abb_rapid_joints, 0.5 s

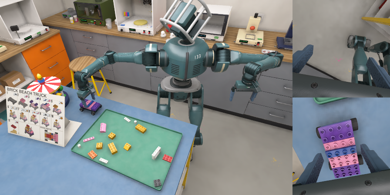R joints 113 116 -107 95 -99 95 -90, 216 -633 72, 0 1 -100, 94 -34 -1, 77. L joints 134 96 -120 144 -81 102 -130, 249 328 147, 0 1 -100, 0 -100 -1, 110. Torso joints 385. Base. Camera 1116 -137 906, -75 -9 -66, -8 100 -5
T_ROB_R: MoveAbsJ [112.6,116.3,-106.5,95.4,-98.7,95.1,-89.9], vmax, fine, tool0;
T_ROB_R: g_MoveTo 77.1;
T_ROB_L: MoveAbsJ [134.3,96.2,-120.0,144.2,-81.4,101.9,-130.0], vmax, fine, tool0;
T_ROB_L: g_MoveTo 110.0;
Set_torso [384.7];
Set_base [0.0,0.0,0.0];

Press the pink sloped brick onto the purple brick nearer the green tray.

T_ROB_R: MoveAbsJ [110.8,105.3,-107.9,99.6,-94.7,92.8,-88.1], vmax, fine, tool0;
T_ROB_R: g_MoveTo 78.0;
T_ROB_L: MoveAbsJ [134.5,96.2,-119.8,144.1,-81.1,102.1,-130.0], vmax, fine, tool0;
Set_torso [383.4];
